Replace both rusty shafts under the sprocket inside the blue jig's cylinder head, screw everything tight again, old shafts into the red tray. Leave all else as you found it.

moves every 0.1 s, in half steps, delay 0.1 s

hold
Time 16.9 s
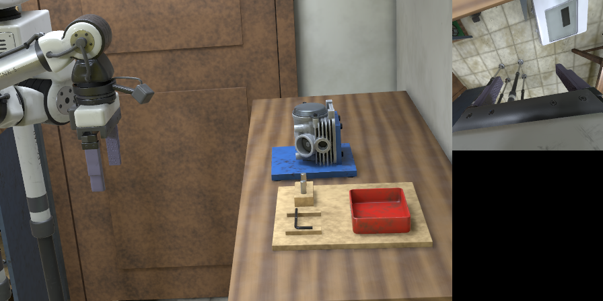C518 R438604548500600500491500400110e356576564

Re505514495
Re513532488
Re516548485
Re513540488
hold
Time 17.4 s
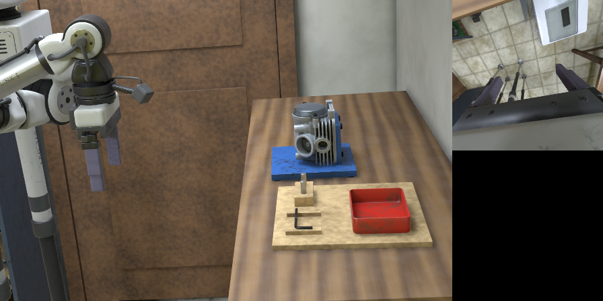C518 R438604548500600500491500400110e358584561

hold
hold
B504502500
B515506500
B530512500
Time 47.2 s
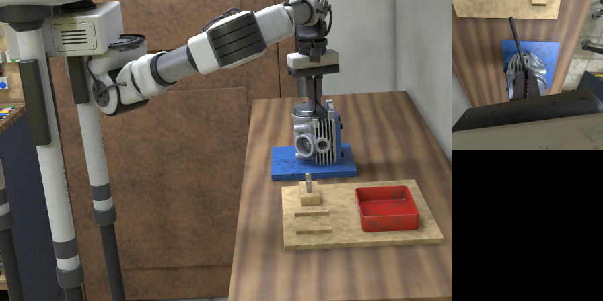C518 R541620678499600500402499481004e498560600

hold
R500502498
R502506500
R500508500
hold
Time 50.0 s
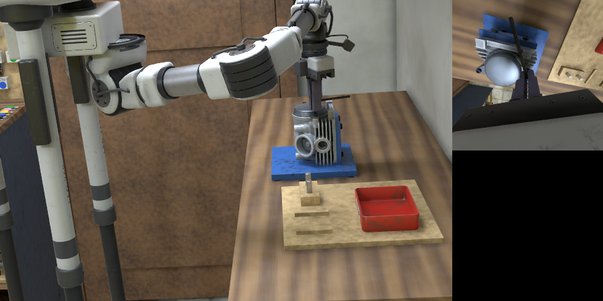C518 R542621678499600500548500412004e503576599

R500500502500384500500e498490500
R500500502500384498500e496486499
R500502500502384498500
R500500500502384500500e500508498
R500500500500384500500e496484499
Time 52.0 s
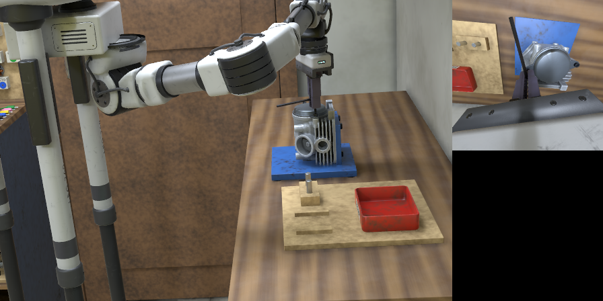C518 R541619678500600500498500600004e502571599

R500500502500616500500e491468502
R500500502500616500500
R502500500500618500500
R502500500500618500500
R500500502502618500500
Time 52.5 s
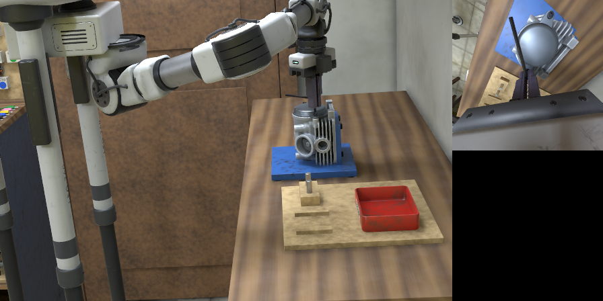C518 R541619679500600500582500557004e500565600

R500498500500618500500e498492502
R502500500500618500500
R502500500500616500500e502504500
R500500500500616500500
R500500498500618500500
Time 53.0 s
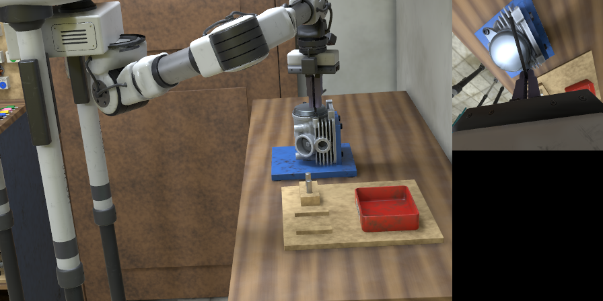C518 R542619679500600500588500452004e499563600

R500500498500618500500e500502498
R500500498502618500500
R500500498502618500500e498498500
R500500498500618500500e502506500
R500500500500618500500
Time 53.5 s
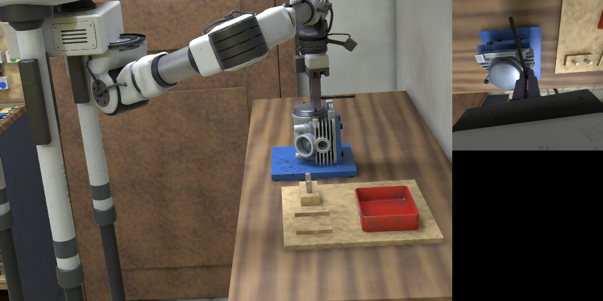C518 R542619678500600500486500401004e499562600

R500500500500618500500e500500500
R498500498500618500500e500504498
R498500500500618500500
R498500500500608500500
R498502500500568500500
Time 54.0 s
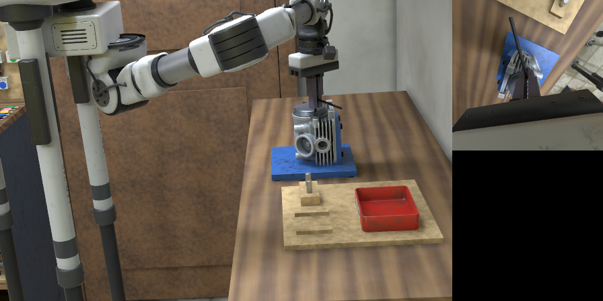C518 R542619678500600500406500467004e498560600

R500504500500526500500
R500506500
R500508500
R500506500
hold
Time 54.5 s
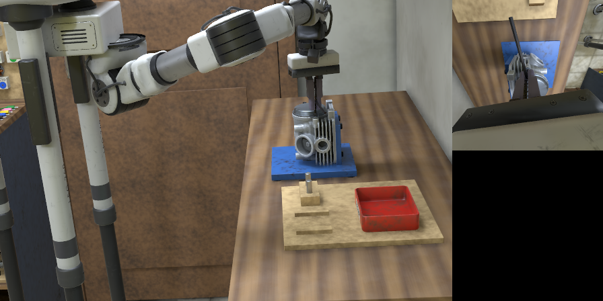C518 R541620678500600500401500487004e498560600

hold
R502502500500450500500e504512499
R502502500500402500500
R502502500500384500500e513538497
R502502500500382500500
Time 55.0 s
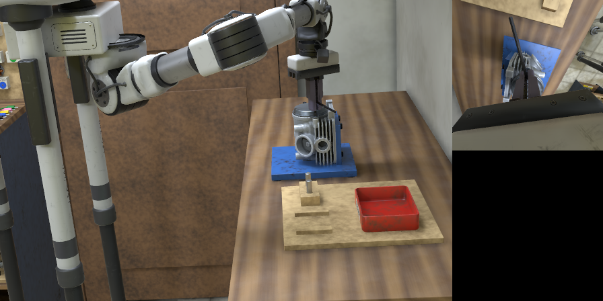C518 R542621678500600500412500453004e499563600

R502502500500382500500e511534498
R502502500500382500500
R502502500502380500500e510534500
R502502502502380500500
R502502502500382500500e508524502
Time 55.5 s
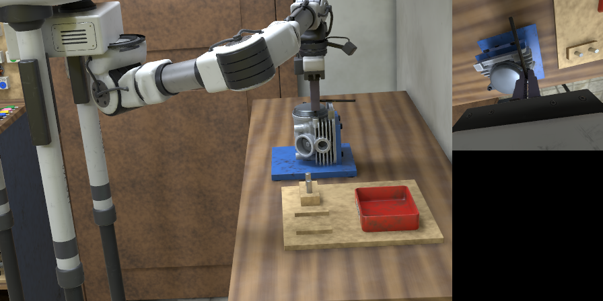C518 R542621678499600500513501401004e502574599

R502502502500382498500
R502500500500382498500e506524501
R500500502500380500500e500498500
R500500502500380500500e498490500
R500500502500382498500
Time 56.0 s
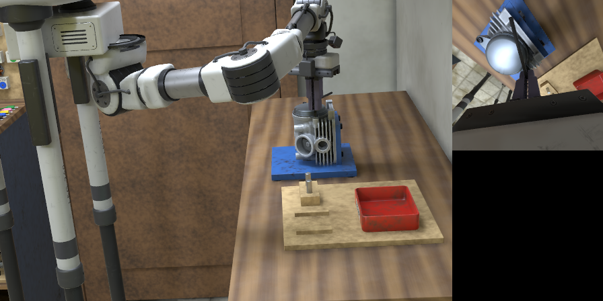C518 R541620679499600500594501467004e503576599

R500500500502382500500e500508498
R500500500502382500500e496488499
R500500500500384500500e498498498
R500500500500382498500e502516498
R500500500500382500500e497492497
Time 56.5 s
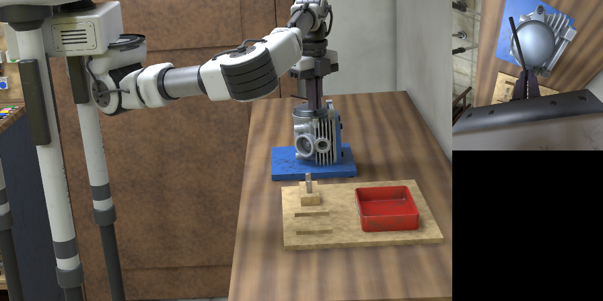C518 R541620678499600500573500569004e503578599

R500500500500382500500e497492497
R500500498500382500500e500508498
R500500498500382500500e497494497
R500500498500382500500e495492495
R500500498500392500500e500508498
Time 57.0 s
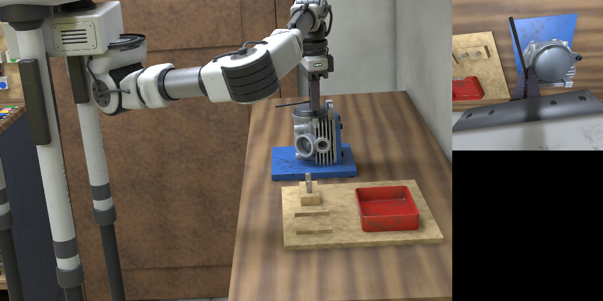C518 R541620678499600500482500598004e503577599

R500494498500432500500
R500490500500482500500
R500490500500544500500e496482499
R500496502500594500500e492470498
R500500502500614500500
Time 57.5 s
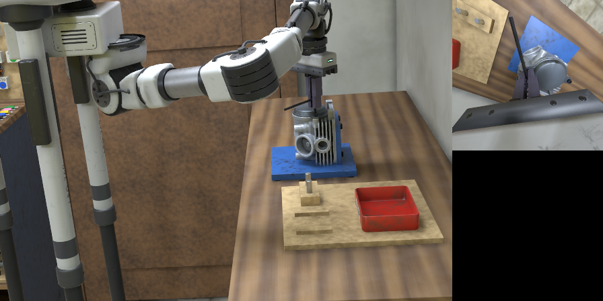C518 R541619678500600500455500589004e502574599

R500500502500616500500e492470500
R500500502500618500500
R500500500500618500500e491468502
R500500500500616500500
R500500502500616500500
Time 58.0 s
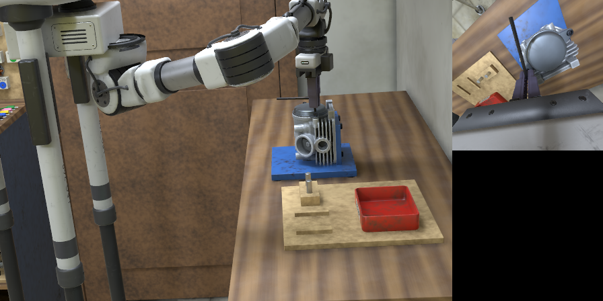C518 R541619678500600500550500586004e501568599

R502500502500618500500
R502500500500618500500e491472504
R502500500500618500500e498492502
R502498500500618500500
R502500500502618500500e498496500
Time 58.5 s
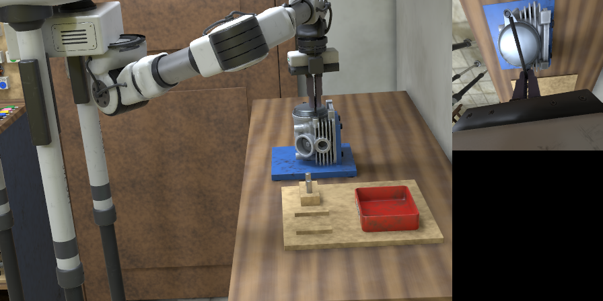C518 R542619679500600500599500484004e499562600

R500500500500618500500e498500498
R498500498500618500500
R500500498500616500500e500504498
R500500498500616500500
R500500500500618500500e498492502
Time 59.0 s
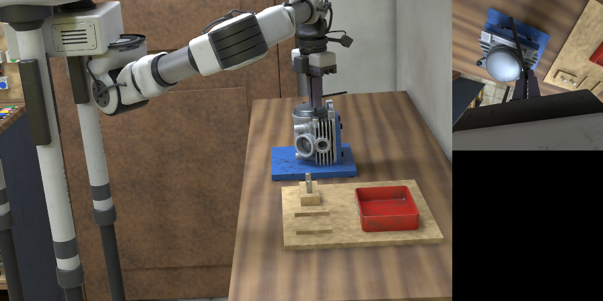C518 R542619678500600500530500405004e499562600

R500500498500618500500e502508498
R500500498500618500500
R500500498500618500500e498502498
R498498500500618500500e500504498
R498500500500618500500
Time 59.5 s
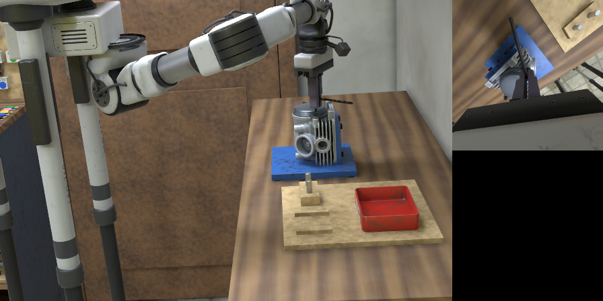C518 R542619678499600500429500430004e499562600

R498502500500610500500
R498502500500568500500
R500504500500524500500
R500506500500504500500
R500508500
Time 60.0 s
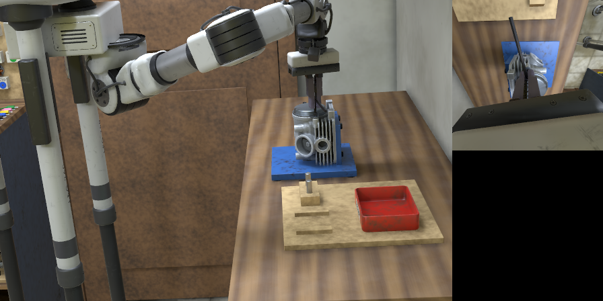C518 R541620678499600500401499486004e498560600

R500506500
hold
hold
R500502500500452500500e502510498
R502502500500402500500
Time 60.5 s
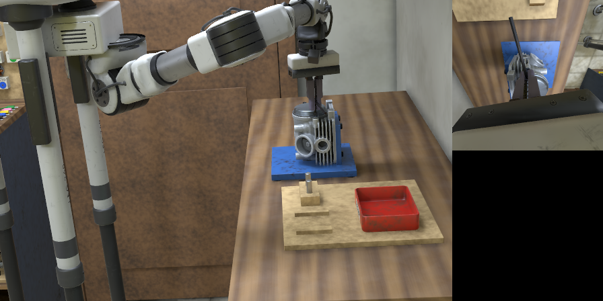C518 R541620678499600500401500486004e498560600

R502502500500384500500e513536497
R502502500500382500500
R502500500500382500500e511532498
R502500500500382500500
R502500500502382500500e510534500
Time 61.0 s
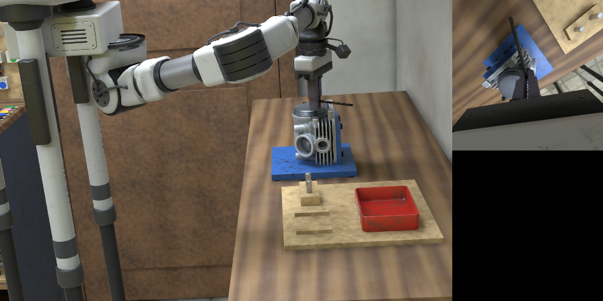C518 R542620678499600500459500409004e501568599

R502500502502382500500
R502500502500382498500e508526502
R502500502500382498500
R500500502500382498500e505516503
R500500502500382500500e498492500
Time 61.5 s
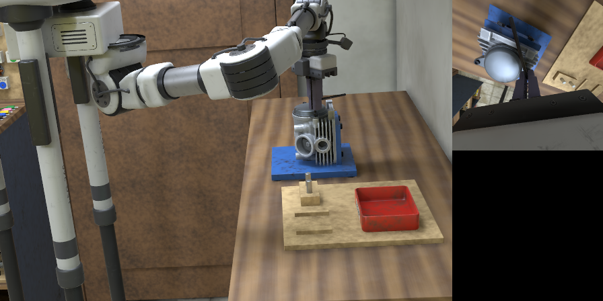C518 R542620678499600500563500422004e503577599

R500500502500382500500e498492500
R500500500500382500500
R500500500502382500500e498500498
R500500500502384500500e495486497
R500500500500384498500
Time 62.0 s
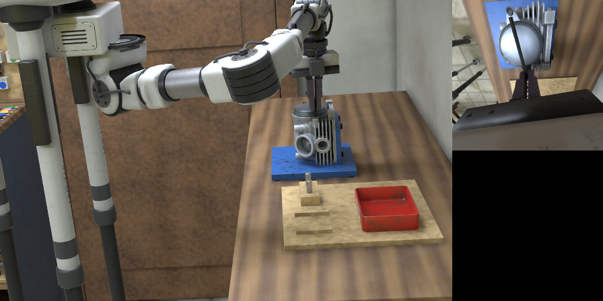C518 R541620679499600500598501521004e503577599

R500500500500382498500e502510500
R500500500500382500500e497490497
R500500500500382500500e498492500
R500500498500382500500
R500500498500382500500e498496500
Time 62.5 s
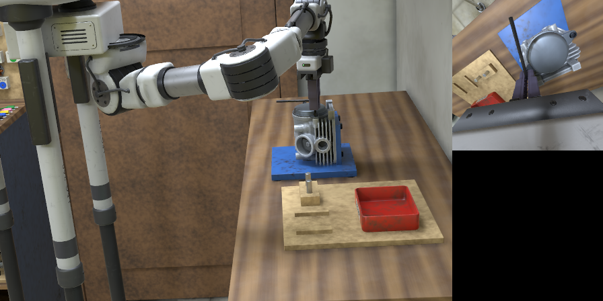C518 R541620678500600500526500597004e503576599

R500500498500384500500e495486497
R500500498500392500500
R500494498500430500500
R500488500500482500500e500496500
R500490500500546500500e494476499
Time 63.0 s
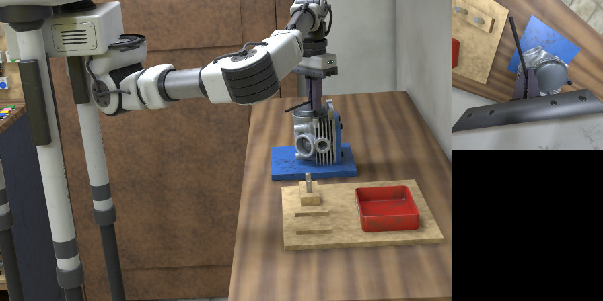C518 R541619678500600500435500576004e503578599

R498498500500594500500e492472498
R500500502500614500500
R500500502500616500500e492470500
R500500502500616500500
R500500502500618500500e491466502
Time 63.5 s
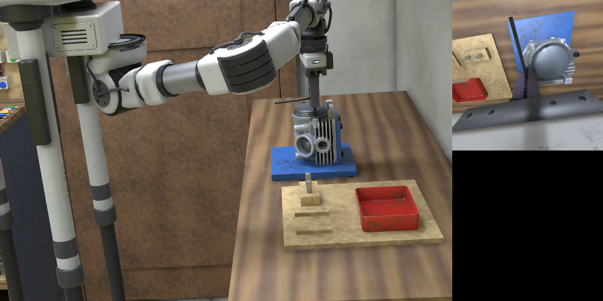C518 R541619678500600500520500598004e501570599

R502500502500618500500e495478503
R502500500500618500500
R502500500500618500500e491474502
R500498500500618500500
R500498502500616500500e496486501
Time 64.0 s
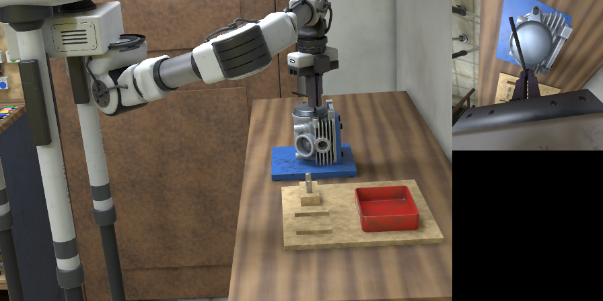C518 R542619679500600500593500537004e500564600

R502500500500616500500
R502500500500618500500e500498500
R500500500500618500500e501506496
R500500500500618500500
R502500498500618500500e500504498
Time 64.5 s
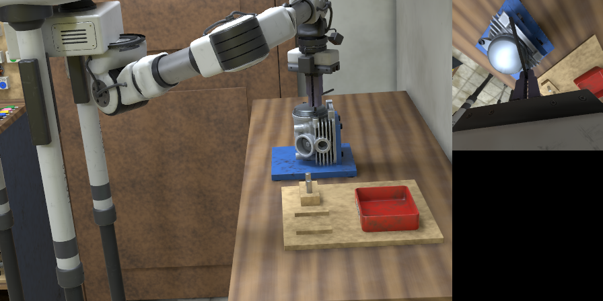C518 R542619679500600500575500434004e499562600

R500500498500618500500
R500500498500618500500e496494499
R500500498500618500500e500506498
R500500498500616500500
R500500500500616500500e498500498
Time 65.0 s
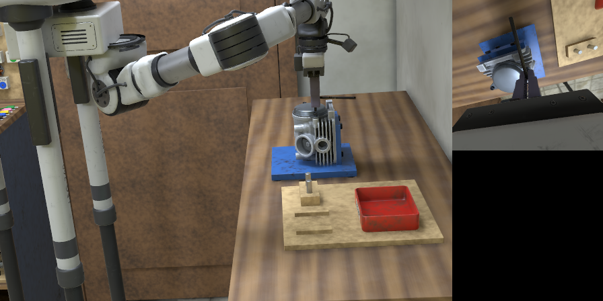C518 R542619678499600500465500406004e499562600

R498500500500618500500e501506496
R498500500500618500500
R498500500500610500500
R498502500500570500500
R500504500
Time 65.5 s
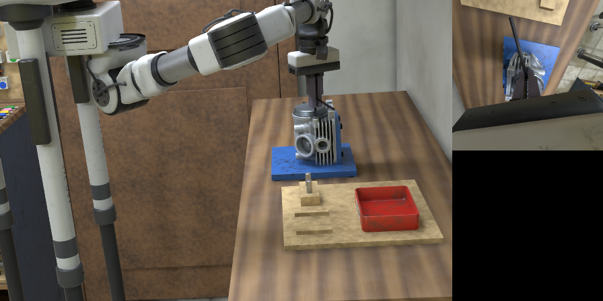C518 R541619678499600500403499476004e498560600

R500508500
R500510500
hold
hold
hold
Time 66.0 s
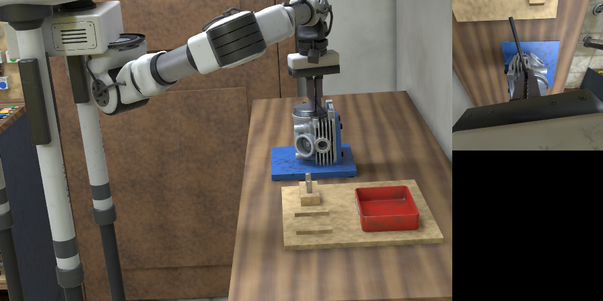C518 R541620678499600500401499486004e498560600

hold
R500502500500452500500e502510498
R502502500500402500500
R502502500500384500500e513538497
R502502500500382500500
R502502500500382498500e511534498
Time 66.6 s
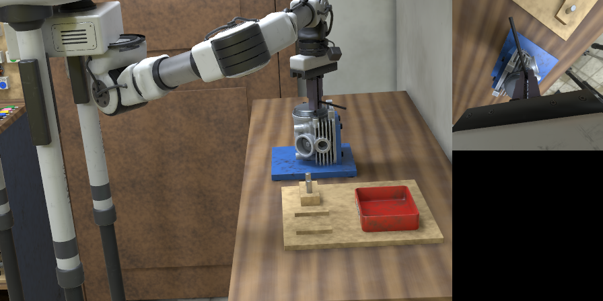C518 R542620678499600500440500420004e500567599

R502502500500382500500
R502502500500382500500e510532500
R502502500500382500500
R502502502500382500500e508526502
R502502502500382500500
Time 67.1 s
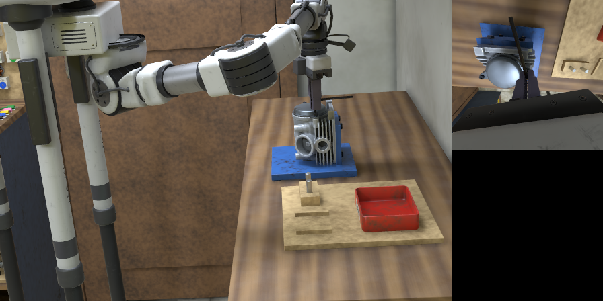C518 R542620678499600500533500406004e503574599

R502500502502380500500e506522501
R500500502502380500500e497492497
R500500500500382498500e497492497
R500500500500382498500e502510500
R500500500500382500500e498494500
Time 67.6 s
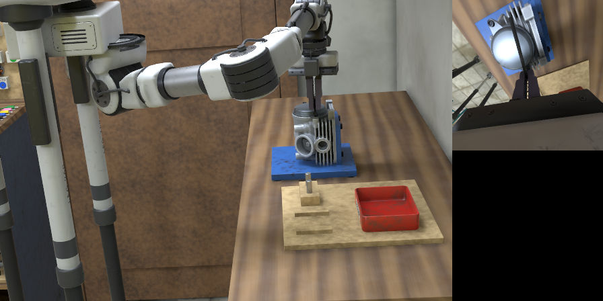C518 R541620679500600500600500499004e503577599

R500500500500382500500e497492497
R500500500500382500500e500506498
R500500500500382500500e500500500
R500500500500384500500e497492497
R500500500500384500500e499506496
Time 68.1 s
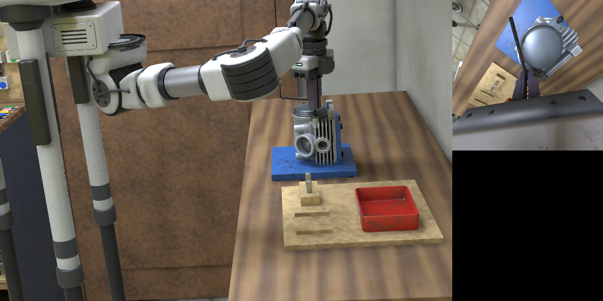C518 R541620678500600500556500583004e503576599

R500500498500382500500e502516498
R500500498500382500500e497494497
R500500498500382500500e497492497
R500500498500390500500
R500494498500432500500
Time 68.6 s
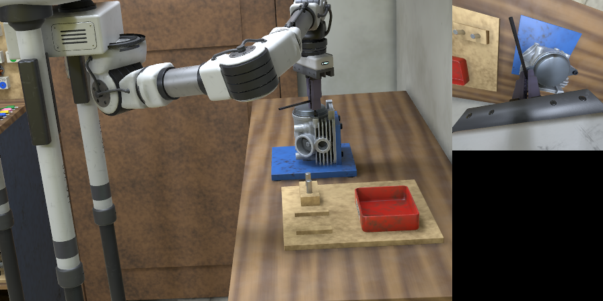C518 R541620678500600500452500588004e503576599

R500490498500484500500e498492500
R500490500500544500500e494476499
R498496502500592500500e494472501
R500500502500614500500
R500500502500618500500e492474498
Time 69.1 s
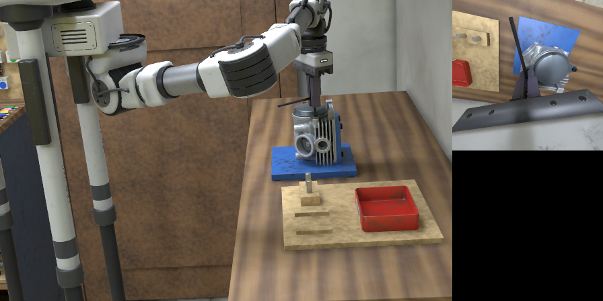C518 R541619678500600500487500599004e502573599

R500500502500618500500e491466502
R500500502500616500500
R502500502500616500500
R502500500500618500500
R502500500500618500500e493472505
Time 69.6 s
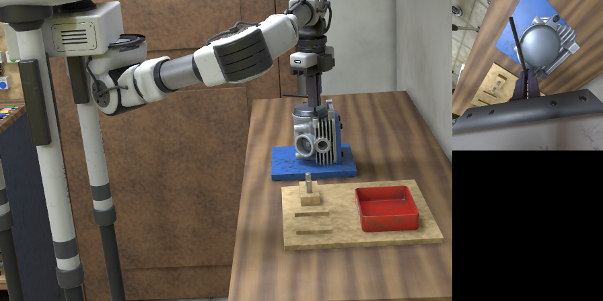C518 R541619679500600500582500557004e500566600

R500498500500618500500
R500500502502618500500e496488501
R502500500502618500500
R502500500500616500500
R500498500500616500500e502502500
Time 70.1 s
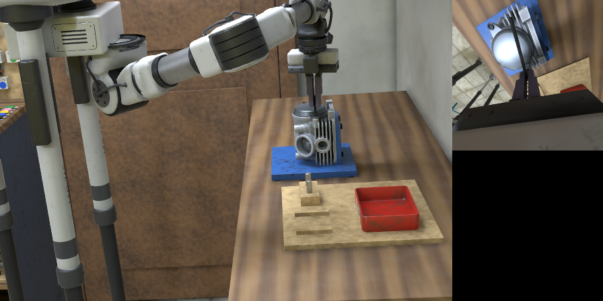C518 R542619679500600500588500452004e499561600

R500500498500618500500
R500502498500618502500e502508498
R500500498500618500500
R500500500500618500500e498494502
R500498498500618500500e500504498
